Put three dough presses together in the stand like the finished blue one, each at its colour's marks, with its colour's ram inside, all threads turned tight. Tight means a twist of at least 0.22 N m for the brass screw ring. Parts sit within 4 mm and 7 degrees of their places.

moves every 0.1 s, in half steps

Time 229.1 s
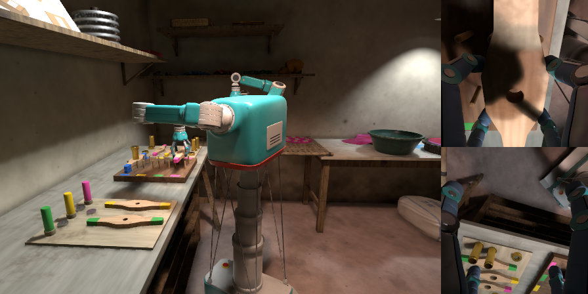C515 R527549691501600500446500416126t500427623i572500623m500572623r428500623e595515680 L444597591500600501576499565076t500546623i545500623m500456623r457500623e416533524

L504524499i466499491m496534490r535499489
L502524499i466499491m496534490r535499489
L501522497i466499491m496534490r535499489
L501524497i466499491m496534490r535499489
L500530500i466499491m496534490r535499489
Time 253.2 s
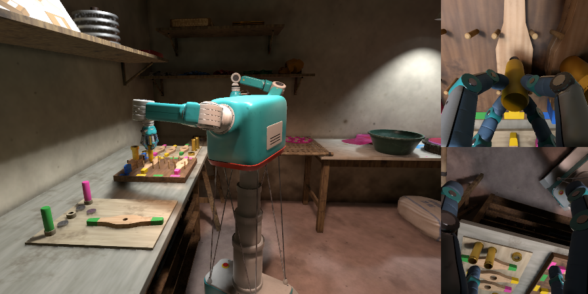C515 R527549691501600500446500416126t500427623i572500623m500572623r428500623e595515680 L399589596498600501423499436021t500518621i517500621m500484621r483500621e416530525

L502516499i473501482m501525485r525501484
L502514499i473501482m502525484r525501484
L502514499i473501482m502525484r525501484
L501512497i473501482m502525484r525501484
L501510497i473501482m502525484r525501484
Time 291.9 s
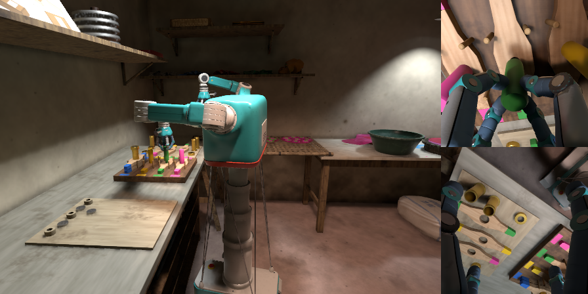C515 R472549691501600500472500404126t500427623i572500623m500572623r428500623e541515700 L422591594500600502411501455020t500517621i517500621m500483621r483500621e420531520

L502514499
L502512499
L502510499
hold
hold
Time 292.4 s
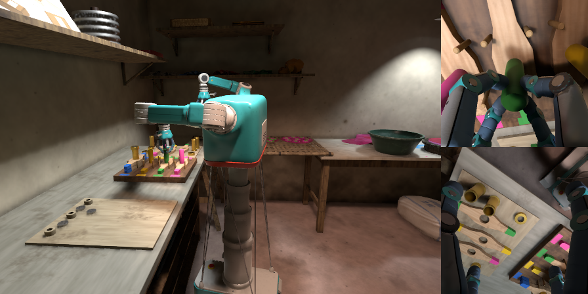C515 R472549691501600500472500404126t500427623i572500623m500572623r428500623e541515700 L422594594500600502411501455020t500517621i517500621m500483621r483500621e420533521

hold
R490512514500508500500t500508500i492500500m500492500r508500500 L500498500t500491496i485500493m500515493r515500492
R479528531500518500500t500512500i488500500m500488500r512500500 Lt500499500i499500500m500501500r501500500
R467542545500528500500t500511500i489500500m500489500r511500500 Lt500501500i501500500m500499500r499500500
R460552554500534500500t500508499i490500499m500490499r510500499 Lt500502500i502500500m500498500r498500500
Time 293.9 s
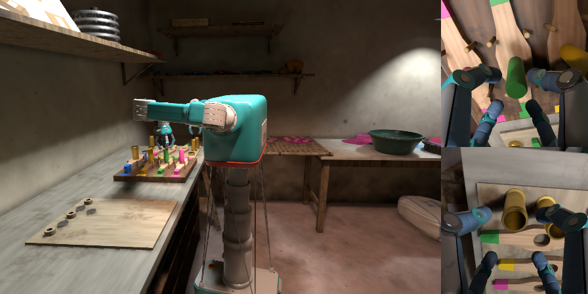C515 R454593716500600500428500431062t500460623i536500623m500536623r464500623e525540703 L422587590499600501409500458041t500527623i527500623m500473623r473500623e418528517

Rt500502500 L495464406499522498500
L495474400500522500500
Rr498500500 L496478398500524500500t500501500
L496476398500524500500
L496476398498524501500
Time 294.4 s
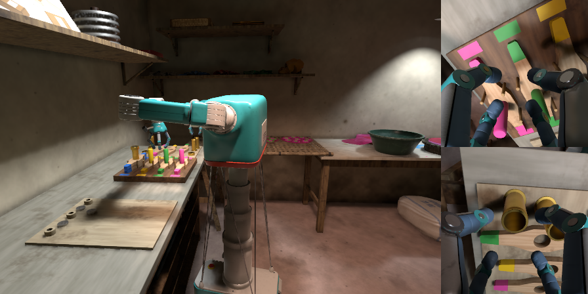C515 R454593716500600500428500431061t500462623i537500623m500537623r463500623e525540703 L420579563500600501402500479041t500528623i527500623m500473623r473500623e415523490

L496476398498524501500
R502496499 L497476399499524498500
L496478398499524498500
L494478398500524500500
L494478398500524500500
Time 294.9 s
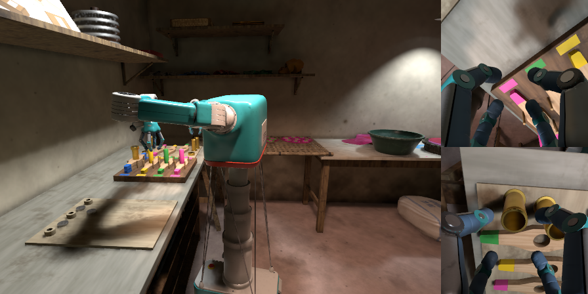C515 R454593716500600500428500431061t500462623i537500623m500537623r463500623e525540703 L418574535500600501400500502042t500528623i527500623m500473623r473500623e421520462

L495476400500524500500
L497476399498524501500
L497476399498524501500
L495478402500524500500
L495482419500520500500
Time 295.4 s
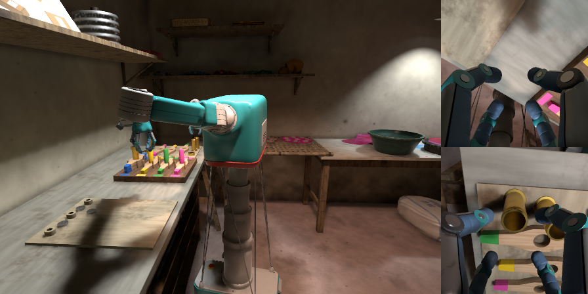C515 R454593716500600500428500431061t500462623i537500623m500537623r463500623e525540703 L417568507499600501403499524042t500528623i527500623m500473623r473500623e438516437

L497486444500516500500
L498490471
L501496491
hold
hold
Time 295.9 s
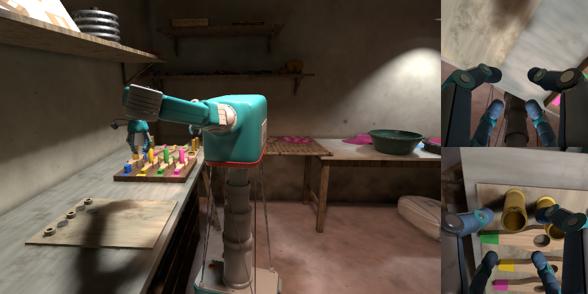C515 R454593716500600500428500431061t500462623i537500623m500537623r463500623e525540703 L417566499500600501405499531042t500528623i527500623m500473623r473500623e445515432

hold
hold
R502496499
hold
R502496499
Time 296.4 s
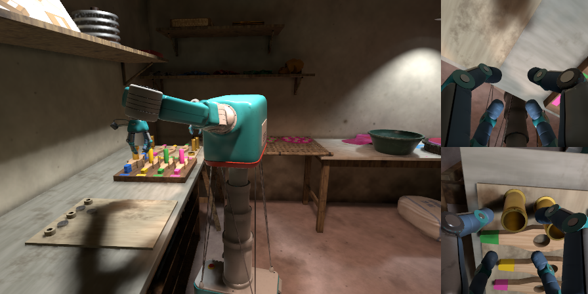C515 R454593716500600500428500431061t500462623i537500623m500537623r463500623e525540703 L417567499500600500405499531042t500528623i527500623m500473623r473500623e445515432

hold
hold
R506512500t500505500i495500500m500495500r505500500
R511528500
R509538501t500505500i495500500m500495500r505500500
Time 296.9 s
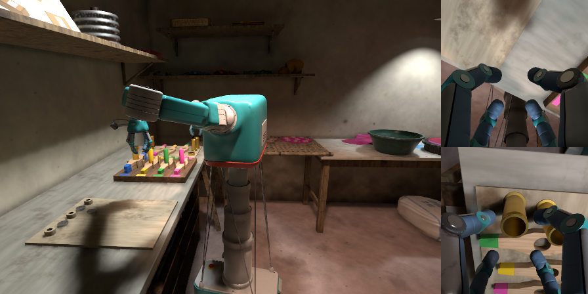C515 R455596716500600500428500431055t500466623i534500623m500534623r466500623e526541703 L416567499500600500405499531042t500528623i527500623m500473623r473500623e445515432

R503540501t500505499i492500498m500492498r508500498
R500538500t500501500i499500500m500499500r501500500
R500532500
R502516499r498500501
R502502499i501500500m500501500
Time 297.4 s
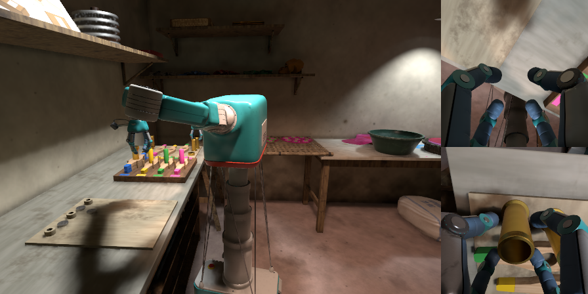C515 R455606716501600500428500431049t500468623i531500623m500531623r469500623e526545703 L417566499500600500405499531042t500528623i527500623m500473623r473500623e445515432

hold
hold
Rt500508500i491500500m500491500r505500500
Rt500510500i490500500m500490500
Rt500505500i495500500m500495500r506500500
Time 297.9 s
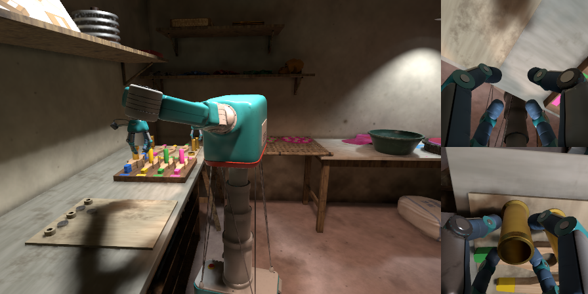C515 R455606716500600500428500431038t500475623i526500623m500526623r471500623e526545703 L417566499500600500405499531042t500528623i527500623m500473623r473500623e445515432

Rt500504500i495500500m500495500r506500500
Rm500499500r505500500
Rt500503499i496500498m500495498r504500498
Rt500506497i491500496m500490496r508500496
Rt500501500i499500500m500497500r502500500
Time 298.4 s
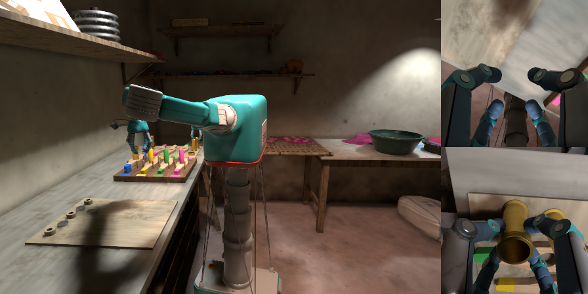C515 R455606716500600500428500431030t500479623i522500623m500523623r478500622e526545703 L417566499500600500405499531042t500528623i527500623m500473623r473500623e445515432

Rt500505498i493500497m500492497r507500498
Rt500511495i483500492m500483492r516500493
Rt500515493i478500489m500478489r521500490
Rt500511495i484500493m500483492r516500493
R502482499m500484493
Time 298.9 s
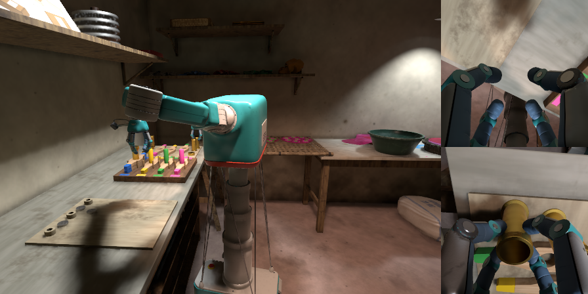C515 R455606716500600500428500431028t500480622i521500622m500522623r479500622e526545703 L417566499500600500405499531042t500528623i527500623m500473623r473500623e445515432

R502458499t500510496r515500494
R502430499
R501406497
R498396488501496502500t500512495i482500492m500482492r518500492
R495398472500490500500t500513494i481500491m500480491r519500491
